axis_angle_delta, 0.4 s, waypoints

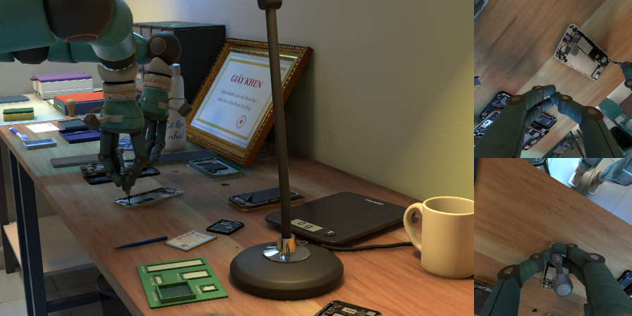R 500 -118 64, 1 0 -100, -51 86 0, 3, tips 0 -10 145, 12 8 146, -12 12 145. L 581 20 56, -28 -12 -95, -70 -65 29, 0, tips 0 4 144, 12 -4 146, -12 -5 146. Base. Camera 172 -1256 391, 43 87 -25, 90 -45 -2

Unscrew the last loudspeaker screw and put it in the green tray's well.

right position: 0.0 0.0 -0.2; gripper: 0.0; thumb: 0.0 1.3 -0.6; index: 0.0 -0.5 -0.2; middle: 0.0 -1.6 -0.7
left position: 0.1 0.0 0.0; thumb: 0.0 -0.1 -0.1; index: 0.0 0.2 -0.1; middle: 0.0 0.1 0.0
base: 0.1 0.0 0.0
